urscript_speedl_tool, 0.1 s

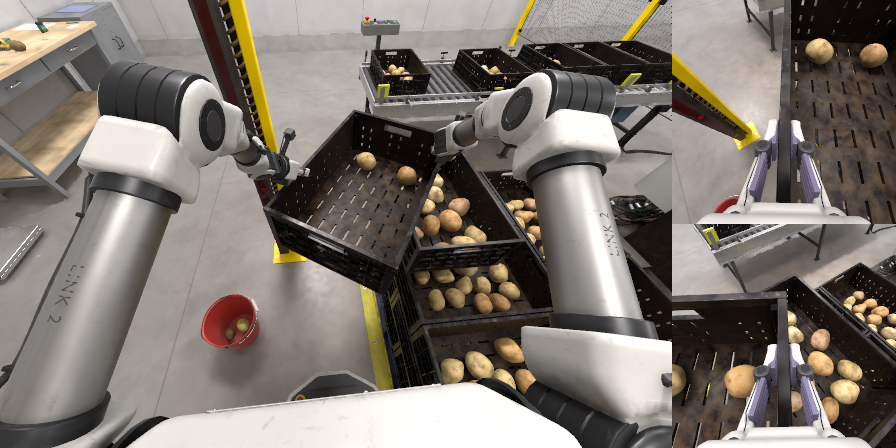R 375 513 704, 35 65 67, 88 1 -47, 13. L -110 517 611, 35 67 65, 88 0 -47, 13. Camera 1617, 0 80 61, 100 0 0

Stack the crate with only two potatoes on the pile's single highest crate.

speedl(in_tool([0.061, 0.200, 0.087, -0.18, -0.02, 0.22]), a=5) # right
rq_move(255) # right
speedl(in_tool([0.129, 0.116, 0.163, -0.19, 0.01, 0.17]), a=5) # left
rq_move(255) # left
